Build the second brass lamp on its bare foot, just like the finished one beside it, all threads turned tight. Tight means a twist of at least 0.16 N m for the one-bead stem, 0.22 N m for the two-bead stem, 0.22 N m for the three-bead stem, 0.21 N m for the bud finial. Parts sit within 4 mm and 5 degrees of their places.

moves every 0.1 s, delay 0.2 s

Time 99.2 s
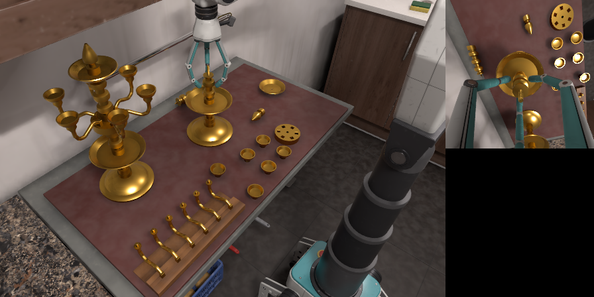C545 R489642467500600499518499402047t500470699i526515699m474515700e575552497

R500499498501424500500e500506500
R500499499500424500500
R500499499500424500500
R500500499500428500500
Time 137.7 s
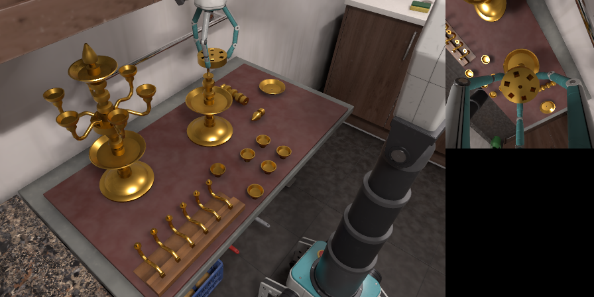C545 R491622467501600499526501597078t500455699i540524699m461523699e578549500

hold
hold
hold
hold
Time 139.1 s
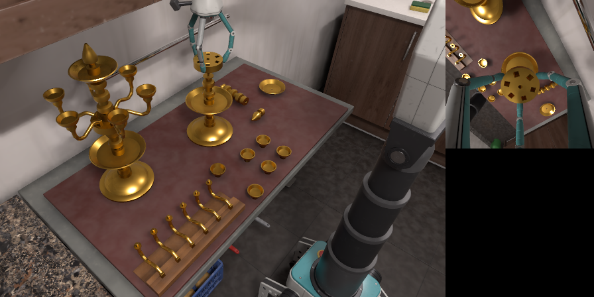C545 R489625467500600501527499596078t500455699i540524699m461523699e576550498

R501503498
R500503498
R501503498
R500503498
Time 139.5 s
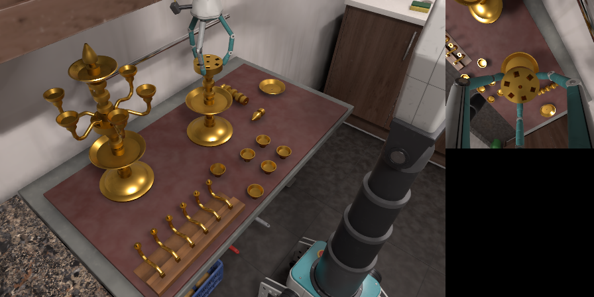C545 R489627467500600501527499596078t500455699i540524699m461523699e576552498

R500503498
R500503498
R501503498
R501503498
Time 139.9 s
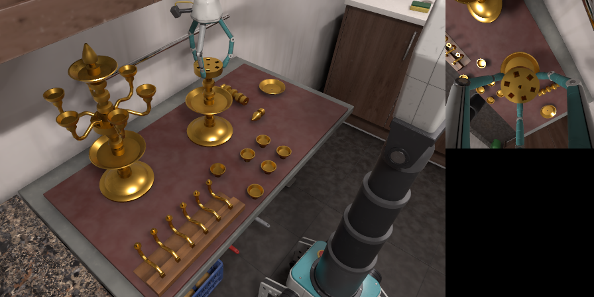C545 R489629467500600501527499596078t500455699i540524699m461523699e576553498

R501503498
R501503498
R501503498
R500503498
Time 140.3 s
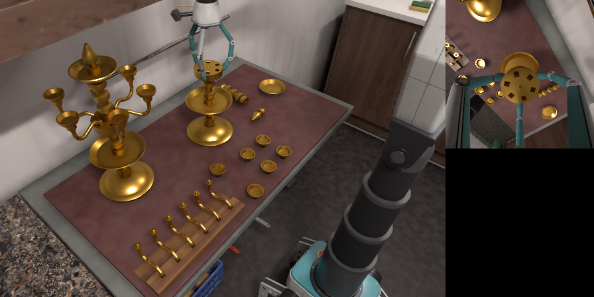C545 R489632467500600501527499596078t500455699i540524699m461523699e576554498

R500503498
R500502498
R501496498
hold
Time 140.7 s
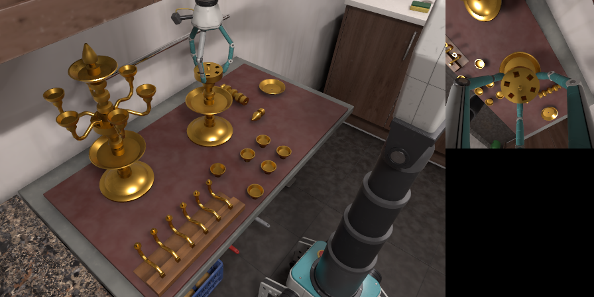C545 R489633467500600501527499596078t500455699i540524699m461523699e576555498

hold
hold
hold
Ri465477490m532479491
R500499498t500522496i470480492m528482493
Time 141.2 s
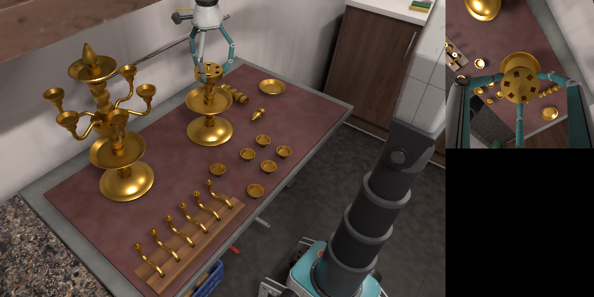C545 R490633467500600501527499596078t500455699i540524699m461523699e576555499

Rt500509499i487492498m512493498
Rt500500501i501500500m500501500
Rt500499500i501501500m499501500
Rt500499500i501501500m499501500
Rt500498499i501501500m499501500
Rt500496500i503502500m496502500
Rt500491500i508504500m492504500
Rt500493501i506503500
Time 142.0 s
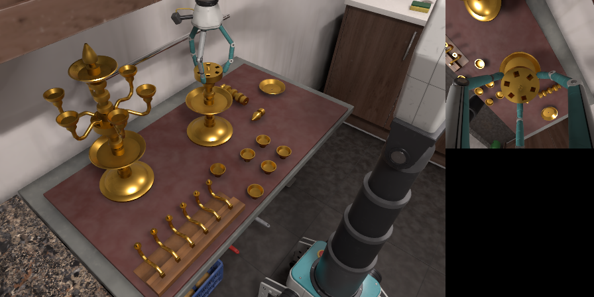C545 R489633467500600501527499596085t500452698i543525700m459525699e576555498

hold
R500498499
R500489499
R501476498500498500500
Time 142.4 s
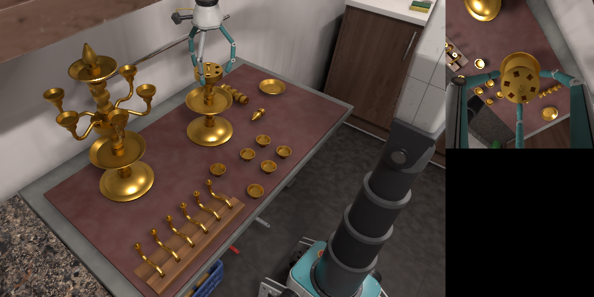C545 R490633467500600501527499596100t500444699i549529700m452528699e576555498

R505466494500486500500
R511463489500469500500
R515469486500452500500e506486505
R516477485501442500500e508489506
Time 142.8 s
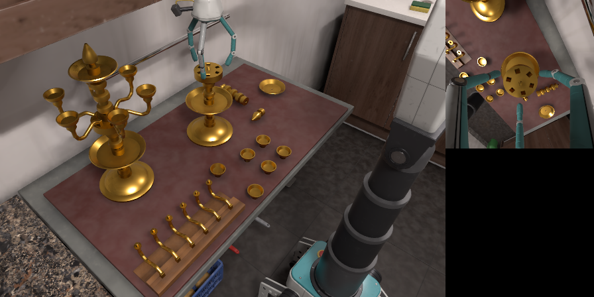C545 R491625466500600501514499599100t500444699i549529700m452528699e577551499

R516485485500438500500e507495506
R516488484500437500500e507498506
R517489484500437499500e506499505
R519490483500436499500e506499505
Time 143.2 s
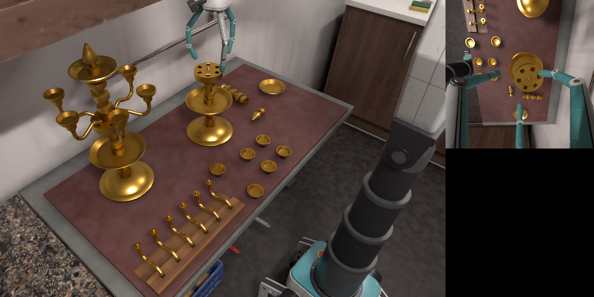C545 R495619462499600501457499590100t500444699i549529700m452528699e579549501

R520491482500436500500e507500506
R520491481500436500500
R521492481500436500500
R522493480500436500500
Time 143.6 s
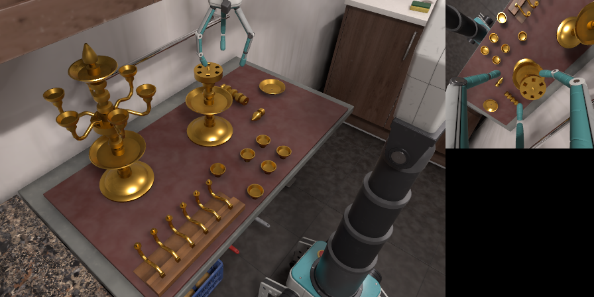C545 R502615456498600500405499531100t500444699i549529700m452528699e582548503

R522494480500436499500
R522494479500436499500e505502504
R523495479500436500500e504500503
R523495478500436500500e505502504
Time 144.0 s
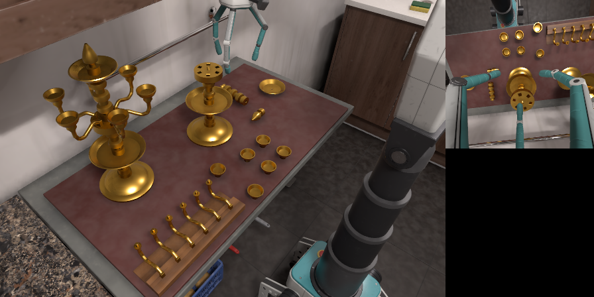C545 R508614451499600499405499469100t500444699i549529700m452528699e583549505

R524496478500436500500
R524497478501436500500
R524498478501436500500
R523498478500436500500
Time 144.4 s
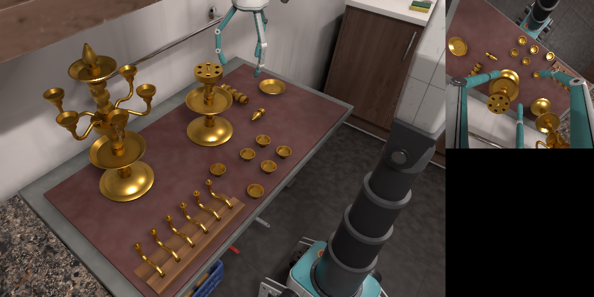C545 R517612443499600499458499409100t500444699i549529700m452528699e585550506

R523499478500436499500
R523499479500436499500
R523500478500436499500e497505498
R523501479500436500500
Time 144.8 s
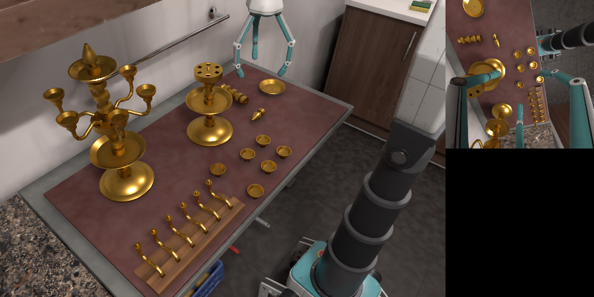C545 R525612437500600499529499404100t500444699i549529700m452528699e584553505

R522501479500436500500
R521502480500436500500e500491499
R520502481500436500500e499489498
R520503482500436500500e499492498
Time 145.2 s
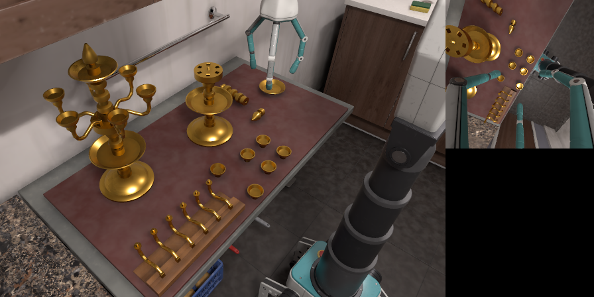C545 R532613430501600499585499448100t500444699i549529700m452528699e583554505

R520504482500436500500
R519505483500436500500
R517505484500436500500
R516506484500436500500
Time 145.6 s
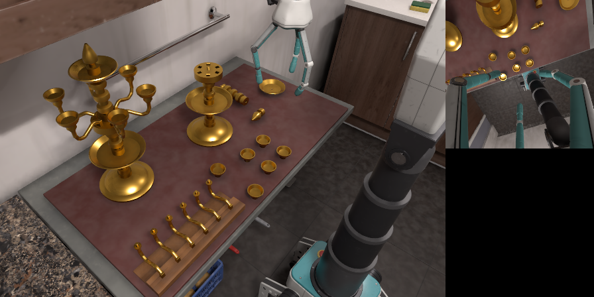C545 R538614426501600500600499509100t500444699i549529700m452528699e582552504

R515507485500437500500
R514508486500439500500
R513509488500447500500
R511509489500457500500
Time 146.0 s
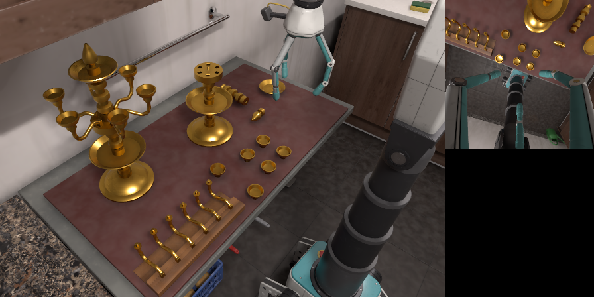C545 R544616421500600501563499578100t500444699i549529700m452528699e580557502

R508507492500472500500
R504504494500485500500
R501501497
hold
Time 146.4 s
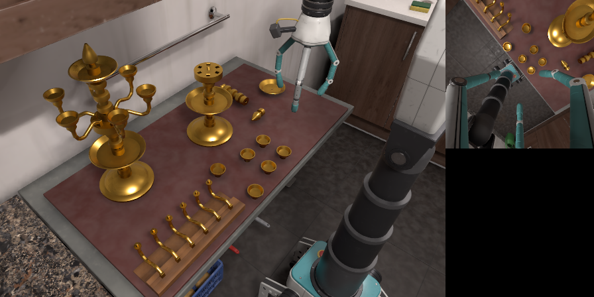C545 R547619418500600501529499596100t500444699i549529700m452528699e579560502

hold
hold
B494500500
B484499500
B477498500
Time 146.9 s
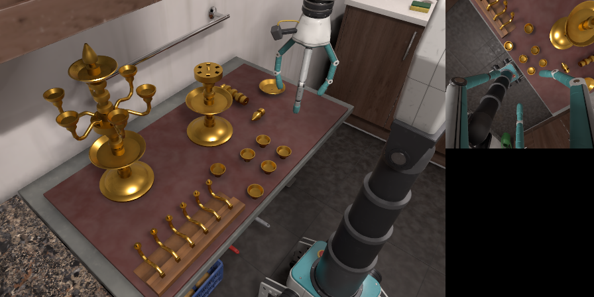C545 R547619418500600501527499596100t500444699i549529700m452528699e579561502

B481498500
B491502500
B498510500
R495501501500500499500 B500521500
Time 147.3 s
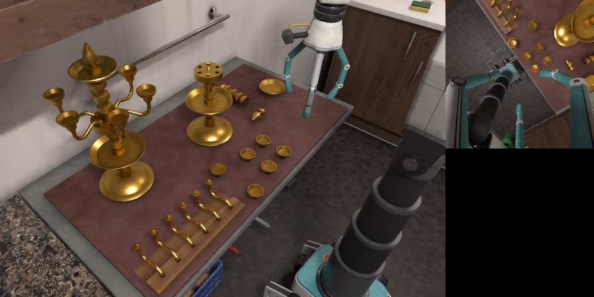C545 R553619413500600501527499596100t500444699i549529700m452528699e585561497

B499533500
B498543500
B496552500
B495559501
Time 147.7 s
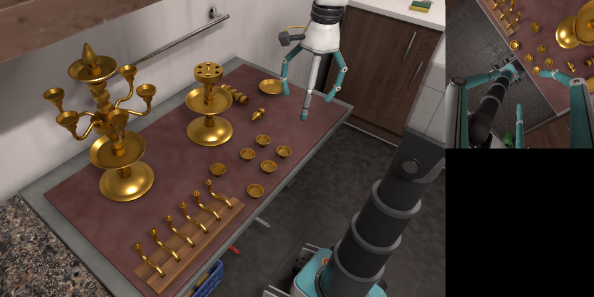C545 R547619407500600500527500596100t500444699i549529700m452528699e575560486

B495564501
B495567501
B495569501
B494569501
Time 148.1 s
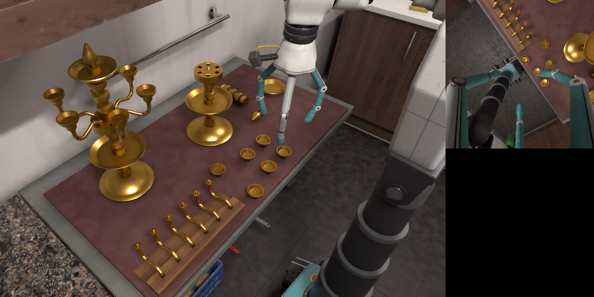C545 R532619389500600501526499596100t500444699i549529700m452528699e562560471

B495568501
B495564500
B496558500
B496551501
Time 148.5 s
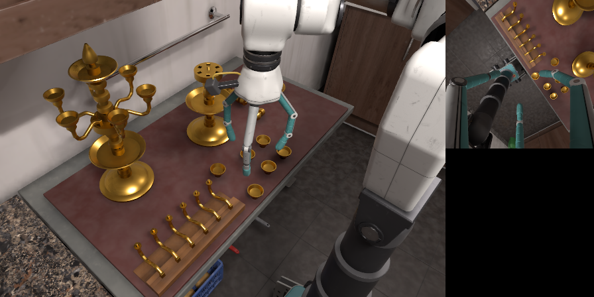C545 R511619365500600501526499597100t500444699i549529700m452528699e541560446

B497542501
B497532500
B498521500
B499511500
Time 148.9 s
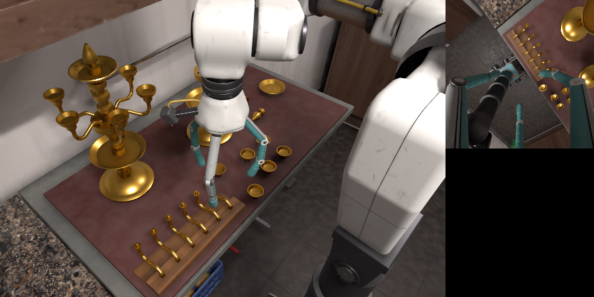C545 R498619350500600501526499597100t500444699i549529700m452528699e531561435

hold
hold
hold
hold
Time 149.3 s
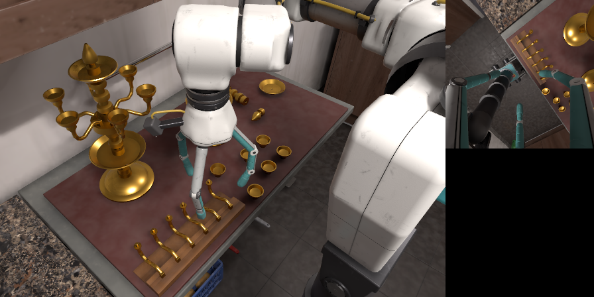C545 R495619346500600501526499597100t500444699i549529700m452528699e529561431

hold
R498508502500509500500t500502500i499499500m501499500 B500500500
R498517507500519500500t500507500i494496500m506496500
R498525515500534500500t500512500i490494500m510494500
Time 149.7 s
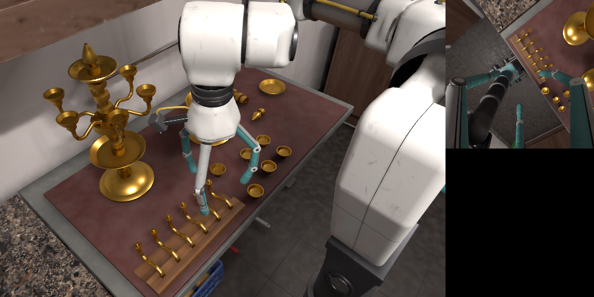C545 R496619347500600501526499597100t500444699i549529700m452528699e528561430

R499528521500545500500t500512500i490494500m510494500
R498529526500554500500t500512500i490494500m510494500
R497528529501558500500t500512500i490494500m510494500
R496527532501560500500t500512500i489494500m510494500
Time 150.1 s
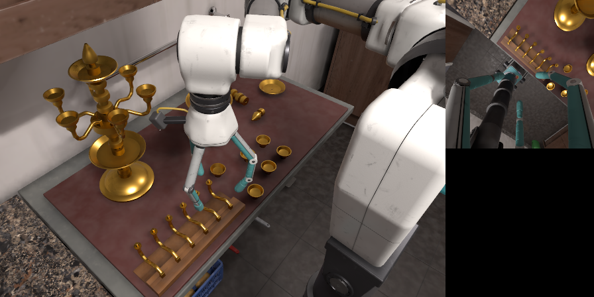C545 R495626351500600500554499584079t500455699i540523700m460523699e532565433

R496526535501561500500t500512500i489494500m510494500
R496525537500562500500t500511500i489494500m510494500
R496525538500562500500t500505500i495497500m504498500
R496525538501562500500t500503500i495497500m504498500
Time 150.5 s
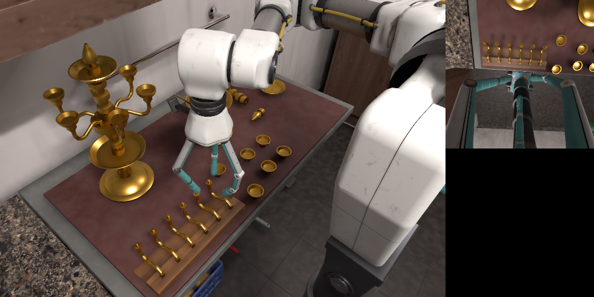C545 R494635362501600500595499532049t500471699i528516700m472516699e541571439

R496525538501561501500t500503499i496498499m504498499
R496527537501561500500t500511497i487492496m513492496
R496528536501561501500t500501500i499499500m501500500
R496531534501561500500t500497501m498501501
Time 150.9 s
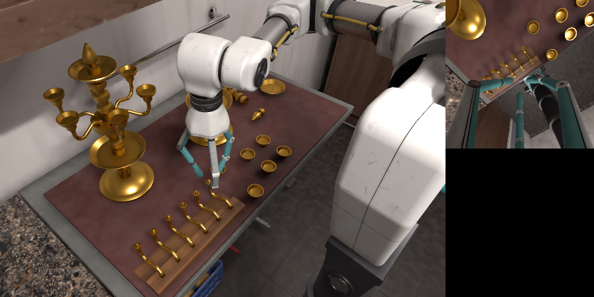C545 R493644375501600500593499463034t500477699i520512699m479512699e552577444

R496533532501561500500i506504502
R497536528501560500500
R497538525501557501500
R498538519501548501500
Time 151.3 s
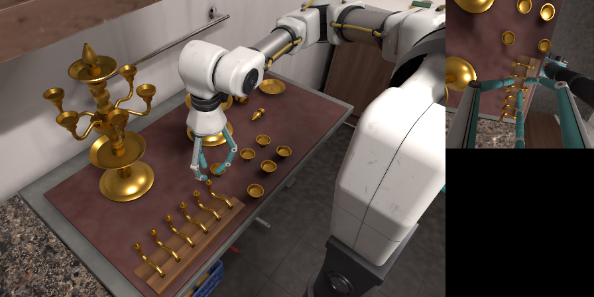C545 R491655388501600499540499409031t500478699i518511699m481511699e563586445

R499535515501537501500
R499524508500523500500
R500513503
hold
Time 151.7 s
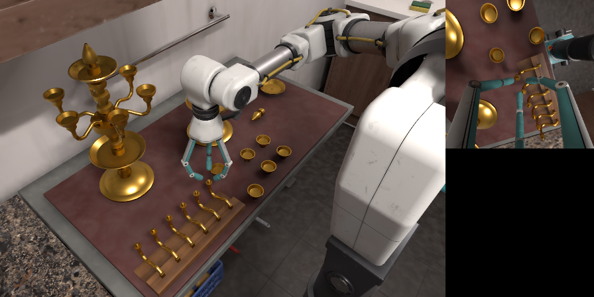C545 R491668395500600500489500401031t500478699i519511699m481511699e568594444

hold
hold
hold
hold
R500507499
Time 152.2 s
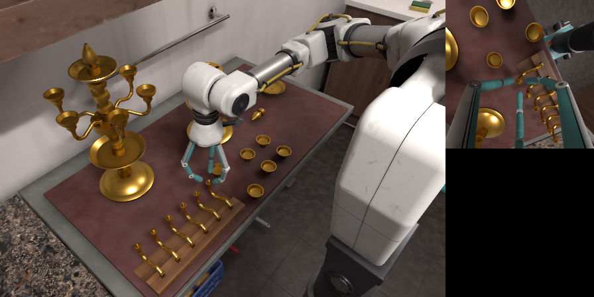C545 R491670396500600499483499402031t500478699i519511699m481511699e568595444

R501515499
R501522499
R501522498
R500516498
R500508499
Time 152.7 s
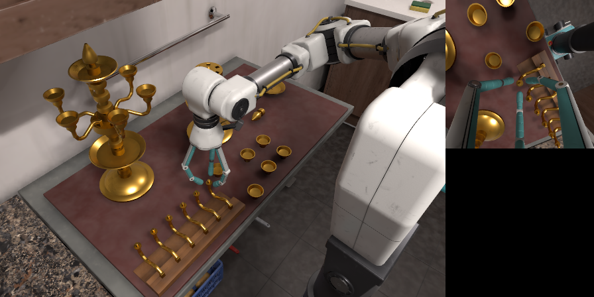C545 R491675396500600499483499402031t500478699i519511699m481511699e569598443

hold
hold
hold
R500499498t500502500i498499500m501499500
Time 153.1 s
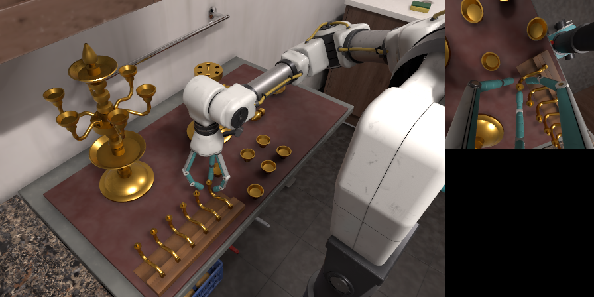C545 R491678396500600499483499402031t500478699i519511699m481511699e569599442

Rt500508500i493496500m506496500
Rt500511500i490494500m509495500
Rt500511500i491494500m510495500
Rt500503499i496497499m504498499
Rt500509496i487493494m512493495
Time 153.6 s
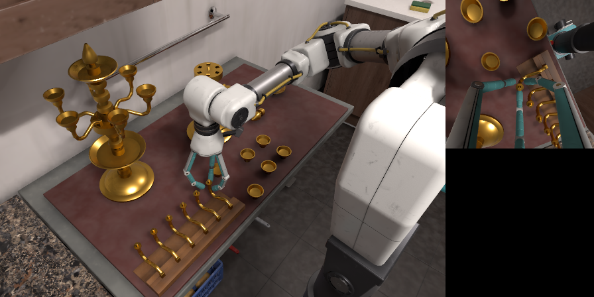C545 R491678396500600499483499402015t500487699i512507700m487507699e569599442

Rt500517492i477487488m522487489
Rt500522491i472484486m526485487
R500497499t500520492
R500487499m526485487
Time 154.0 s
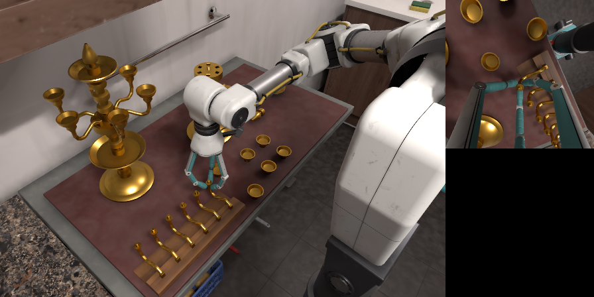C545 R491678396500600499483499402010t500490698i510506699m490506698e569599442

R501473501
R506458513501503501500
R512448527500506500500
R517443540500510500500
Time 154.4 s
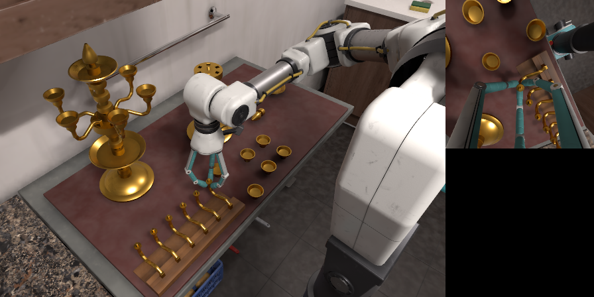C545 R491675396500600499483499402009t500490698i510506699m490506698e569598443

R517441549499513500500
R514442554500515500500
R510443556500515499500
R506444558500515499500
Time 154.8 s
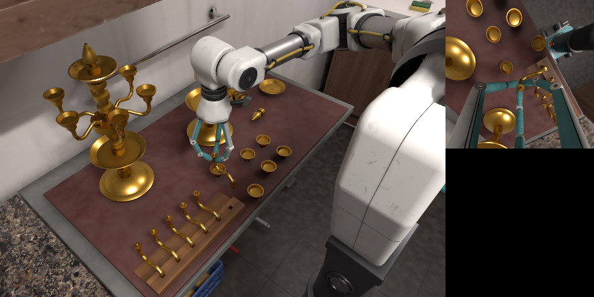C545 R496656409499600499472499404009t500490697i509506699m490505698e581585450

R503446560499515499500
R500448562499515500500t500518493i473484486m527487487
R498450564499516500500
R496452565500516500500e503472504
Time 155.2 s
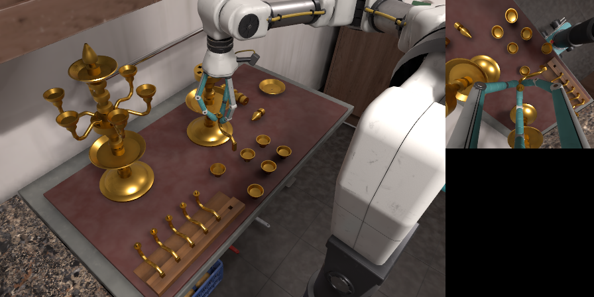C545 R498638429500600498456499410009t500490697i509506699m490505698e587575453

R494454566500516499500
R492457568500517499500
R490460569500518499500
R488465571500519500500
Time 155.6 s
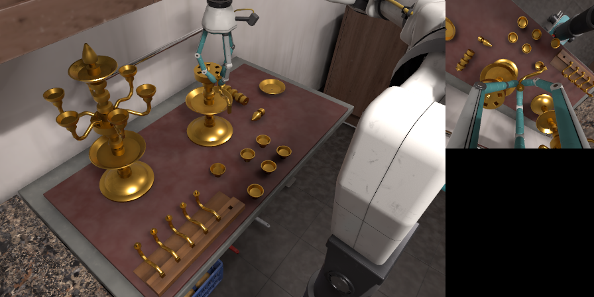C545 R497624448499600498442498419009t500490697i509506699m490506698e588568454

R486471572500520500500
R486481572500521500500
R486491567501520499500
R489504551501515499500
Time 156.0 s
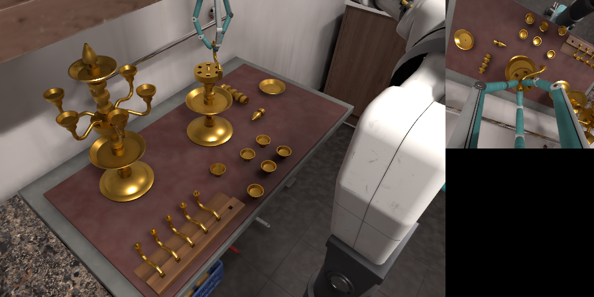C545 R493612475499600496424497435009t500490697i509506699m490506698e578561453

R493512533501510500500
R497512515
R500507505
hold
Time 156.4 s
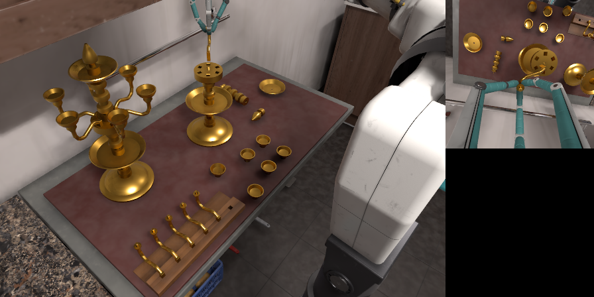C545 R489613492500600496414497448009t500490697i509506699m490506698e569560452

hold
hold
hold
hold
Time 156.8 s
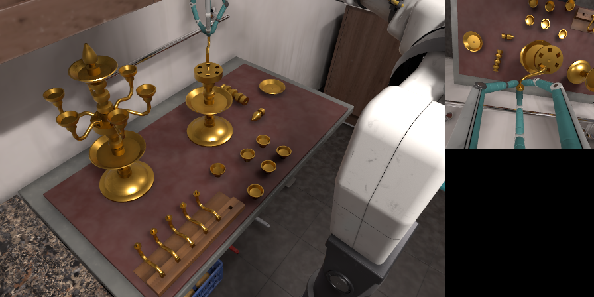C545 R489615493499600497414497449009t500490697i509506699m490506698e569561452

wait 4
R500499498499498500500
R500500498499496501500
R500501498498495502500
R501501499498495503500t500517494i472484485m528488487
R501500499
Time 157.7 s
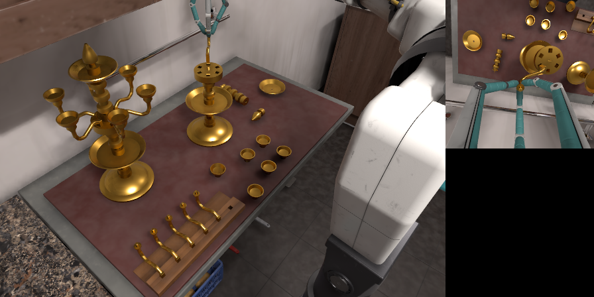C545 R489615493499600496415497447009t500490697i509506699m490506698e569561452

hold
hold
hold
hold
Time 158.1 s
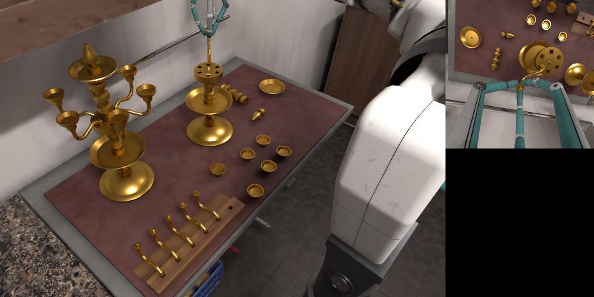C545 R489616493497600494417494444009t500490698i510506699m490506698e570562452

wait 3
R499498498499501500500
R499499499499502500500
R500500499
R500502499
R501503498
